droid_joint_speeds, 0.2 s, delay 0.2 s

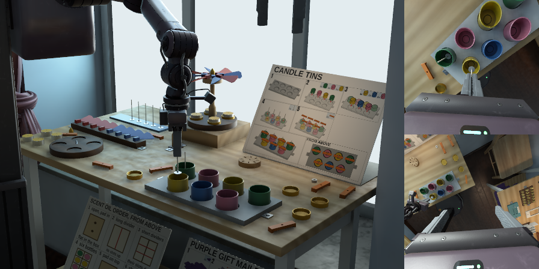R joints 0 138 -4 101 -74 46 106, 393 -473 495, 0 0 -100, 0 -100 0, 110. L joints 78 -12 -112 81 -69 -9 -22, 332 -122 120, 0 0 -100, -42 -91 0, 2. Torso joints 894. Base. Camera -346 -1497 665, 46 83 -31, 88 -48 0

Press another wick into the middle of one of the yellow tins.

[0.00, 0.00, 0.00, 0.00, 0.00, 0.00, 0.00, 0.00, 0.00, 0.00, 0.00, 0.00, 0.00, 0.00, 0.00, 1.00, 0.000, 0.000, 0.000, 0.00]
